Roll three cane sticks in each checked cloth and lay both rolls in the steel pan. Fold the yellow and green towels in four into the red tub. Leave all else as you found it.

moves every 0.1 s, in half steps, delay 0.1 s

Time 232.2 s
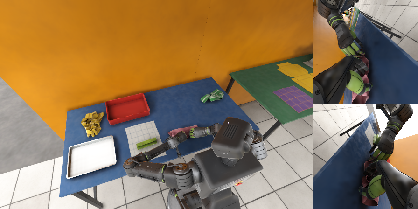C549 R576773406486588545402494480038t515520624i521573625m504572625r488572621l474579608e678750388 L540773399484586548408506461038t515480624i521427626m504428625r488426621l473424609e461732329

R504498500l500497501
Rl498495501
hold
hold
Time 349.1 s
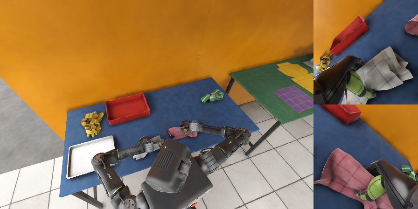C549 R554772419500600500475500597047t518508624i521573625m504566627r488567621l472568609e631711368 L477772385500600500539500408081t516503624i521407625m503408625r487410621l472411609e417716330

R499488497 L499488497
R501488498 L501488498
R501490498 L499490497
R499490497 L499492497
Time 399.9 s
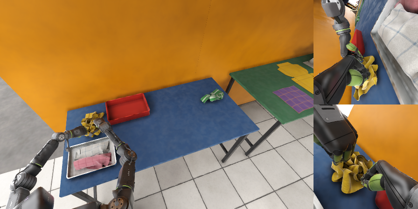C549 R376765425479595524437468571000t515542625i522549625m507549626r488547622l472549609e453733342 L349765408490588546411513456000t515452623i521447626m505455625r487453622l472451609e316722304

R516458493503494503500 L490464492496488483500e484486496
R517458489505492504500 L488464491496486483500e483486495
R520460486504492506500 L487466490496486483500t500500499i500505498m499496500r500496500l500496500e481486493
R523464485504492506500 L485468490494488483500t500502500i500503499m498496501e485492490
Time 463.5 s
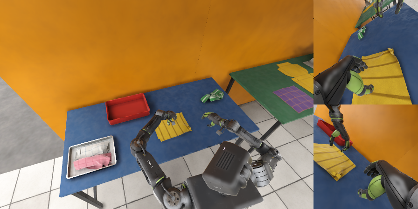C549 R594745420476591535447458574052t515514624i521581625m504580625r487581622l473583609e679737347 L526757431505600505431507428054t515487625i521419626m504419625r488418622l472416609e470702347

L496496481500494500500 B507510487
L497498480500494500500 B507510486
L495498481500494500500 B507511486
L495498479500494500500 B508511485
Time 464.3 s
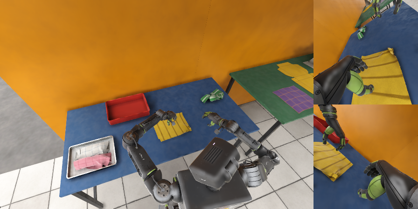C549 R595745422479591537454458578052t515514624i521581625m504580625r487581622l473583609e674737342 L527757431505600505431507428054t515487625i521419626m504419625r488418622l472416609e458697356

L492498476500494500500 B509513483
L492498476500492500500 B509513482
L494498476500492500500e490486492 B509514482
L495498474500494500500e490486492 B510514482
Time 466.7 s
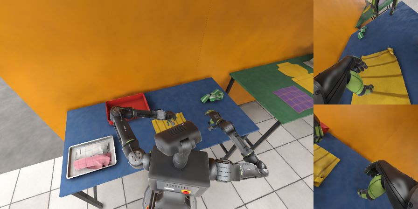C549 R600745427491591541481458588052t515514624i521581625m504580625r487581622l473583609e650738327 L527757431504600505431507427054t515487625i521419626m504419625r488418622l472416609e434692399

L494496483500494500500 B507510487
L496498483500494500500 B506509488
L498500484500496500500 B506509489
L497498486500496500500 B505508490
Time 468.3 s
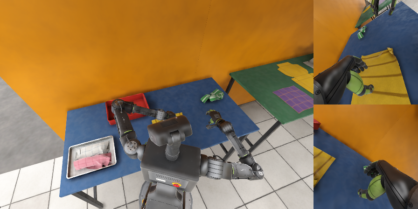C549 R601745428495591542489458590052t515514624i521581625m504580625r487581622l473583609e642738324 L526757430505600505432507427054t515487625i521419626m504419625r488418622l472416609e433693416

hold
hold
L500500500500506500500
L501504503500512500500
L502508507499518502500
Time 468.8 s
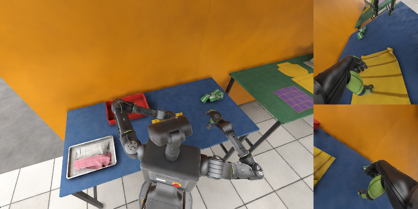C549 R601745428495591542489458590052t515514624i521581625m504580625r487581622l473583609e642738324 L527757431505600505429507430054t515487625i521419626m504419625r488418622l472416609e432693416

L501512509499524504500
L502516507497526501500
L502520507497526501500
L502524507499526502500
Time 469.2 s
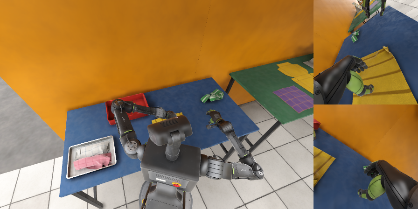C549 R602745428495591542489458590052t515514624i521581625m504580625r487581622l473583609e642738324 L528760432504600503419505441054t515487625i521419626m504419625r488418622l472416609e432693416

L502524505499526502500
L500526504499524502500
L500528504499522502500
L499530502499516502500
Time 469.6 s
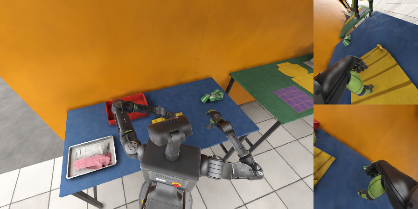C549 R602745428495591542489458590052t515514624i521581625m504580625r487581622l473583609e642738324 L528766434502600501409502460054t515487625i521419626m504419625r488418622l472416609e434695417

L499528502499510502500
L500522500499506502500e513504505
L498516499
L498506499
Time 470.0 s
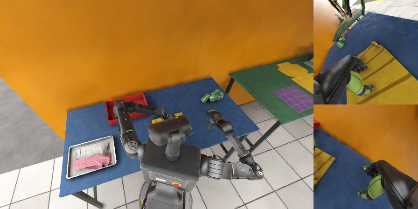C549 R601745428495591542489458590052t515514624i521581625m504580625r487581622l473583609e642738324 L528772435500600500406500466054t515487625i521419626m504419625r488418622l472416609e435696418

hold
hold
hold
L498500499
L498502499
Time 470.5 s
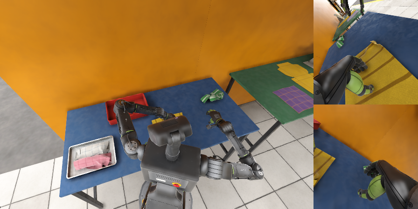C549 R602745428495591542489458590052t515514624i521581625m504580625r487581622l473583609e642738324 L528773435500600500406500466054t515487625i521419626m504419625r488418622l472416609e436696418

L499504497
L499506497
L499504497
L498504499
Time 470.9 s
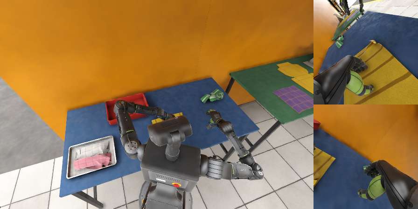C549 R602745428495591542489458590052t515514624i521581625m504580625r487581622l473583609e642738324 L528775435500600500406500466054t515487625i521419626m504419625r488418622l472416609e436697418

L498506499
Li500499500
hold
hold
Lt500495500i500505500m500505500r500505500l500505500
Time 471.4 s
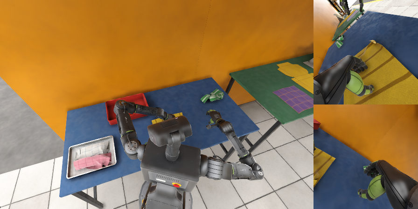C549 R601745428495591542489458590052t515514624i521581625m504580625r487581622l473583609e642738324 L528775435500600500406501466054t515488624i521419625m504419625r488418622l472416609e436697418

hold
Li500505500r500505500
Lt500495500i500505500m500505500r500505500l500504500
Li500505500m500504500r500505500l500505500
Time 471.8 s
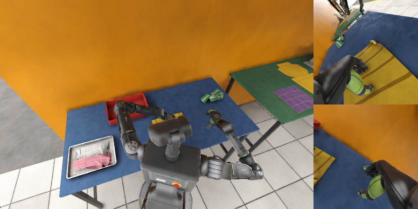C549 R602745428495591542489458590052t515514624i521581625m504580625r487581622l473583609e642738324 L528775435500600500406501466048t515486625i521423626m504424625r488424622l472421609e436697418

Lt500495500i500505500m500505500r500505500
Lt500495500i500506500m500505500r500505500l500505500
L496504499t500494500i500506500r500505500l500505500
Li500506500m500504500r500505500l500505500
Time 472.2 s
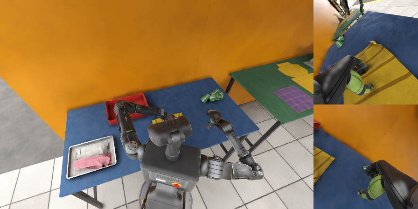C549 R602745428495591542489458590052t515514624i521581625m504580625r487581622l473583609e642738324 L528775435500600500406501466041t515484625i521427626m504429625r488429622l472427609e436697418

Lt500494500i500506500m500505501r500505500l500505500
Lt500494500i500507500r500505500l500505500
Lt500493500i500507500m500505500r500506500l500506500
L497506497t500493499i500507499m500506499r500506500l500506500
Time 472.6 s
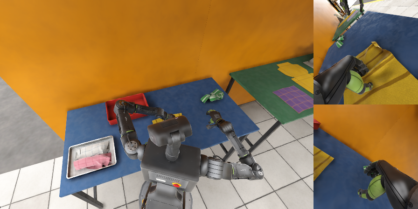C549 R602745428495591542489458590052t515514624i521581625m504580625r487581622l473583609e642738324 L528774435501600501406501466031t515480625i521434626m504434626r488436622l472433609e436697418

Lt500492499i500508499m500506499r500506500l500506500
Lt501493500i500507500m500505500r500506500l500506500
Lt501494500i500505500m500504500r500506500l501506500
Lt501494500i500506500m500504500r500506500l501506500
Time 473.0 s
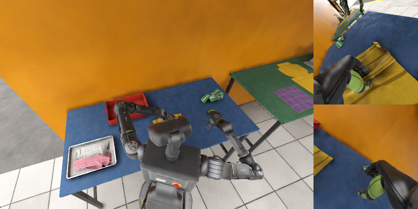C549 R601745428495591542489458590052t515514624i521581625m504580625r487581622l473583609e642738324 L528774435501600501406501466018t514474625i521441626m504441625r488443622l472441609e436697418

L496504499t500492499i500507499m500505500r500506500l500506500
Lt501492499i500507499m500505500r500506499l500506500
Lt500492499i500507499m500505500r500506499l500506500
L497506497t500493500i500506499m500505500
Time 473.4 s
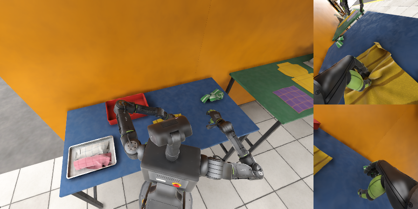C549 R602745428495591542489458590052t515514624i521581625m504580625r487581622l473583609e642738324 L529775435501600500406501466008t515469625i521447626m504446625r488450622l472448610e436697418

Li500506499m500505500
Lt500498500m500506500r500501500
Lt501488497i499506498m500504498
L494506498t503473490i498513494m501508496
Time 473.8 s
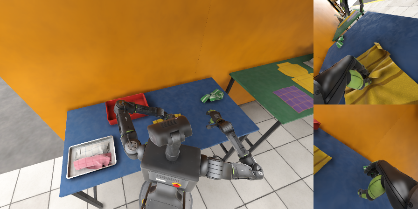C549 R602745428495591542489458590052t515514624i521581625m504580625r487581622l473583609e642738324 L529774435501600501406501466003t515469626i522451625m504450626r488453621l472451610e436697418

L494506498t505460482i497519491m501511494
Lt505458479i496522489m501512494
Li496522489
Lt505459479i496523488m503511494
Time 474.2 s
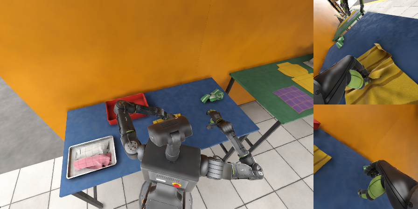C549 R602745428495591542489458590052t515514624i521581625m504580625r487581622l473583609e642738324 L529774435501600501406501466000t515465625i522450625m502451626r488453621l472451610e436697418

L494506498
Lm503512494
Lm500513493
hold
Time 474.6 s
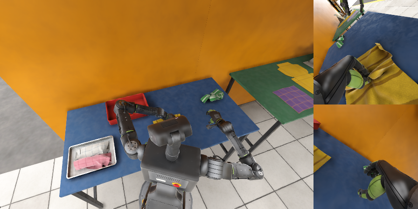C549 R602745428495591542489458590052t515514624i521581625m504580625r487581622l473583609e642738324 L529774435501600501406501466000t515464625i522450626m504450626r488453621l472451610e436697418

Lm502512493
hold
hold
hold
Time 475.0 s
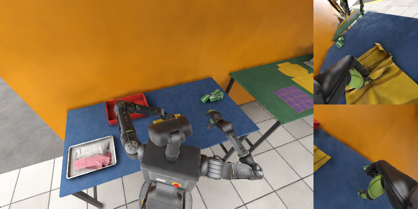C549 R601745428495591542489458590052t515514624i521581625m504580625r487581622l473583609e642738324 L529774435501600501406501466000t515463625i522450626m506450626r488453621l472451610e436697418

L497506497
Lt505460479
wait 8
L495504496
hold
L496506499i496523488
hold
hold
L498496499
L496494499
L497486497500502500500
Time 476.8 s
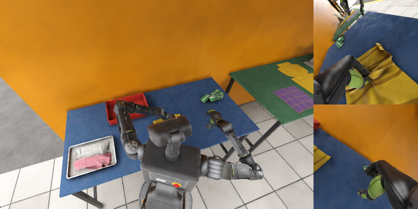C549 R602745428495591542489458590052t515514624i521581625m504580625r487581622l473583609e642738324 L528774435500600500406501466000t515463625i522450626m506450626r488453621l472451610e436697418

L497476497
L498472499
L498472499
L499472497
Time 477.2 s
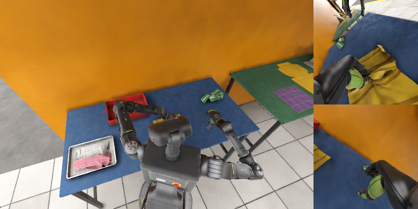C549 R601745428495591542489458590052t515514624i521581625m504580625r487581622l473583609e642738324 L528770435500600500406500467000t515463625i522449626m506450626r488453621l472451610e435695417

L499474497
L498478499
L500480500
L499484497
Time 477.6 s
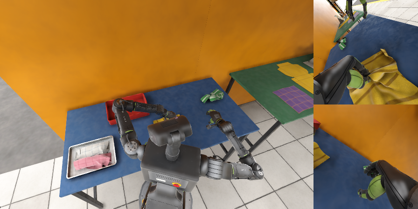C549 R602745428495591542489458590052t515514624i521581625m504580625r487581622l473583609e642738324 L528765435500600500406501467000t515463625i522449626m506450626r488453621l472451610e434692417

L499488497
hold
hold
hold
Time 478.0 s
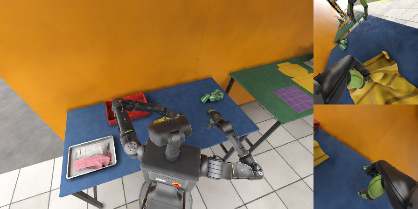C549 R602745428495591542489458590052t515514624i521581625m504580625r487581622l473583609e642738324 L528763435500600500406500467000t515463625i522449626m506450626r488453621l472451610e434691416

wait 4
L501490498
L501482498
L500474500
L498468499500498500500
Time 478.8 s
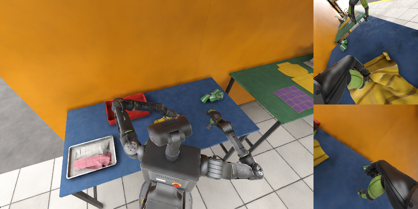C549 R601745428495591542489458590052t515514624i521581625m504580625r487581622l473583609e642738324 L529760435501600500406501467000t515463625i522449626m506450626r488453621l472451610e434690416

L498464499e498476495
L498462499
L500464500
L500464500
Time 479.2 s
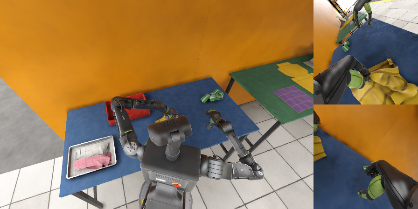C549 R602745428495591542489458590052t515514624i521581625m504580625r487581622l473583609e642738324 L529753435501600500406501466000t515463625i522449626m506450626r488453621l472451610e433686415

L498468499
L498472499
L499480497
L498484499
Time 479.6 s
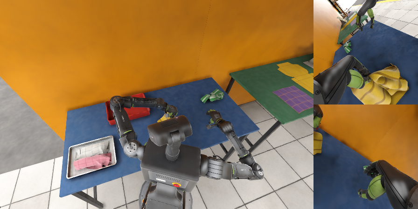C549 R601745428495591542489458590052t515514624i521581625m504580625r487581622l473583609e642738324 L529746435501600500406501466000t515463625i522449626m506450626r488453621l472451610e433683414

hold
hold
hold
hold
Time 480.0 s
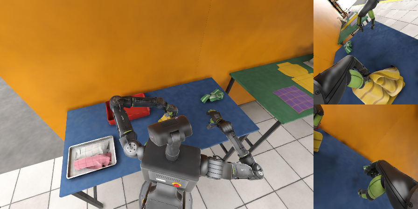C549 R601745428495591542489458590052t515514624i521581625m504580625r487581622l473583609e642738324 L529745435501600500406501466000t515463625i522449626m506450626r488453621l472451610e432683414

L499498497
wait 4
L501498498 B500499501
B500499503
L503498499502502501500 B501498505
L503498499 B501497506
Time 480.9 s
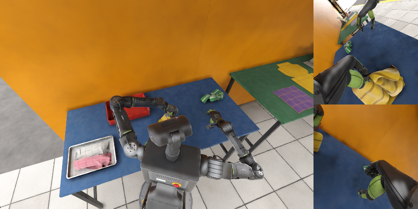C549 R601745428495591542488458590052t515514624i521581625m504580625r487581622l473583609e642738325 L529746435501600500406501466000t515463625i522449626m506450626r488453621l472451610e433683414

L503498497500502500500 B501496508
L506498496500504500500 B501496509
L506498496501506498500 B501495511
L506498496 B501494512
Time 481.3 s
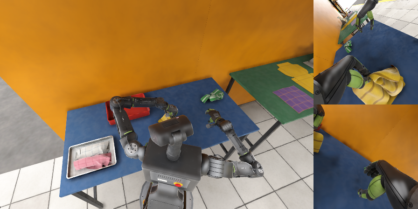C549 R600745431494591542486458590052t515514624i521581625m504580625r487581622l473583609e644738328 L529745435500600501406501466000t515463625i522449626m506450626r488453621l472451610e433683412

L506498496500504500500 B501494513
L510498495500506500500 B501493514
L510498495500508500500 B502492516
L510498495500508500500 B502492518
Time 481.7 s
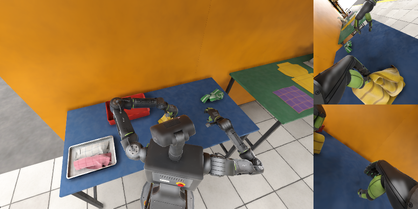C549 R599745433493591542483458589052t515514624i521581625m504580625r487581622l473583609e646738332 L529746435501600501406501466000t515463625i522449626m506450626r488453621l472451610e434684410

L510498497500506500500 B502492519
L508498495500506500500 B502491519
L511496494500508500500 B502491520
L513498494500510500500 B502490521
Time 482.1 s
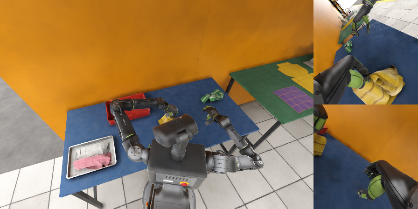C549 R596745438490591541478458588052t515514624i521581625m504580625r487581622l473583609e649738339 L529746435501600500406501466000t515463625i522449626m506450626r488453621l472451610e434684406

L512498496500510500500 B502490522
L512498496500508500500 B502489523
L513498494500508500500e512500507 B503489523
L513498494501510498500e512500507 B503489524
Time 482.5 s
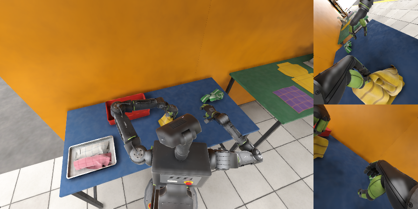C549 R593745443488591540472458586052t515514624i521581625m504580625r487581622l473583609e652738348 L529745435500600500406500466000t515463625i522449626m506450626r488453621l472451610e436685402

L515498495501510498500 B503489524
L513498494500510500500 B502489524
L514498492500510500500 B502489524
L514498492500508500500 B503489525
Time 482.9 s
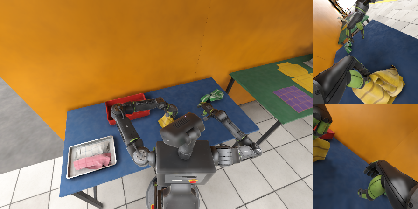C549 R588745449484591539465458584052t515514624i521581625m504580625r487581622l473583609e655738360 L529746435501600500406501466000t515463625i522449626m506450626r488453621l472451610e438686397

L513498494500508500500 B503489525
L514498497500510500500 B503489524
L515498495500510500500 B502489524
L514498492500510500500 B502489523
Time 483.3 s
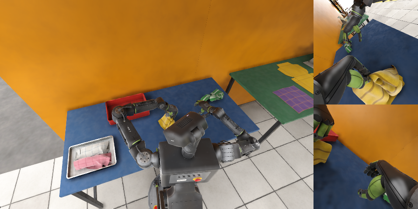C549 R584745453482591538460458581052t515514624i521581625m504580625r487581622l473583609e656738368 L529746435501600500406501466000t515463625i522449626m506450626r488453621l472451610e439687394

L514498492500510500500 B502489523
L513498494500508500500 B503489522
L512498496501508498500 B503490522
L510498495501508498500 B502490521
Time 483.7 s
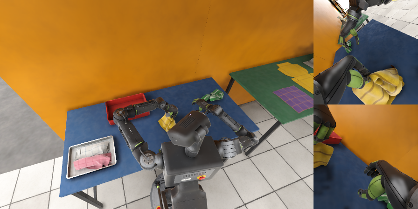C549 R579745458479591537454458578052t515514624i521581625m504580625r487581622l473583609e657738378 L529746435500600500406500466000t515463625i522449626m506450626r488453621l472451610e442688390

L508498495500508500500 B502491521
L511496494500508500500 B502491519
L511498494502508501500 B502492518
L510498495500506500500 B502492517
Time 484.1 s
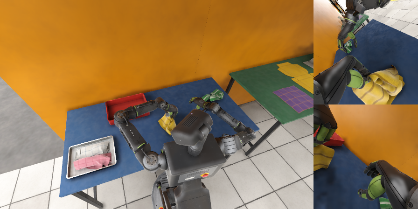C549 R574745462477591535449458575052t515514624i521581625m504580625r487581622l473583609e658738389 L529745435501600500406501466000t515463625i522449626m506450626r488453621l472451610e444689386

L508498495500506500500 B502492516
L508498497500506500500 B501493515
L508498497500506500500 B501494513
L504496495 B501495512
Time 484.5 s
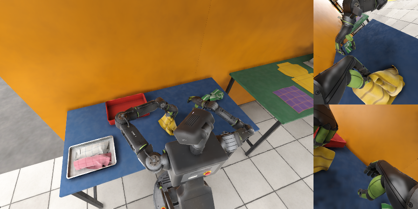C549 R571745464475591534446458572052t515514624i521581625m504580625r487581622l473583609e658738394 L529746435501600500406501465000t515463625i522449626m506450626r488453621l472451610e445690385

L504498495500504500500 B501495511
L504498495 B501496509
L503498497500502500500 B501496507
L503498497 B501497506
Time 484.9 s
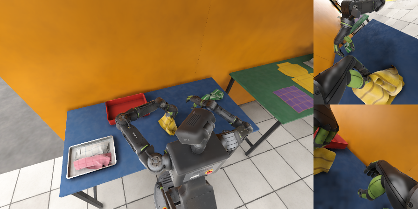C549 R569745466474591533443458570052t515514624i521581625m504580625r487581622l473583609e657738399 L529746435501600500406500465000t515463625i522449626m506450626r488453621l472451610e446690383

L501498496500502500500 B500498505
L501498496
hold
hold
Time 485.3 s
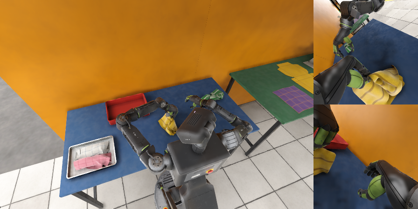C549 R568745467473591533442458570052t515514624i521581625m504580625r487581622l473583609e657738400 L529746435500600500406500465000t515463625i522449626m506450626r488453621l472451610e447690382

hold
Rt500499500m500501500
R494496498498494499500t500487500i500512500m500513500r500512500l500509499 L499498497502500501500
R489494496497486497500t500478500i500519501m500522501r500522500l500516495 L500498496506500502500
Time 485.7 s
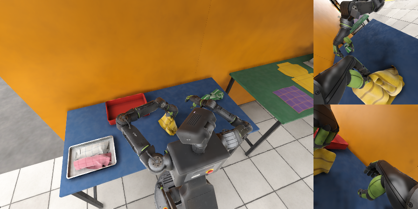C549 R567745466473591532441458569056t515511625i521583625m504583625r487583622l473585610e657738400 L529746435500600500406500465000t515463625i522449626m506450626r488453621l472451610e447690383

R484494496495480496500 L500498496507500503500
R480492496495474496500m500511500l500509496 L500498496509500504500
R477492498494470498500i500504499 L499498497509500504500
R477490498493470497500l499505497 L500498496510500502500
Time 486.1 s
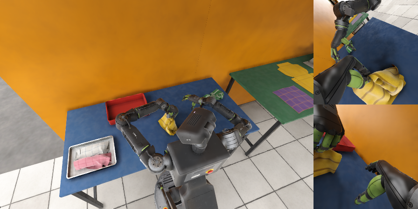C549 R564744466471593524430462560094t515492624i521600626m504602626r487603622l473598606e656736403 L529746435498600506406500465000t515463625i522449626m506450626r488453621l472451610e447689382

R477492498493472495500 L498498495510500502500
R478492496493472495500 L498498495511500504500
R478492496493470495500 L500498496511500504500
R477490498493470495500 L501498496509500504500
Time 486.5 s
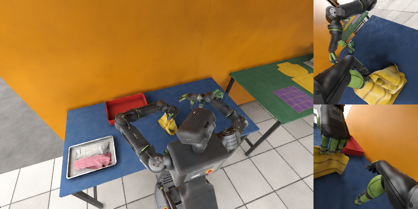C549 R559743465470595512417468546096t515491624i521602625m504602625r487603622l473598605e652734409 L529746435495599513406500465000t515463625i522449626m506450626r488453621l472451610e446687381

R475492497493472495500 L500498496509500504500
R476492495493472497500 L500498496511502504500
R476492495493470497500 L500498496511502504500
R477492498495470496500 L500498496509500504500e500484496
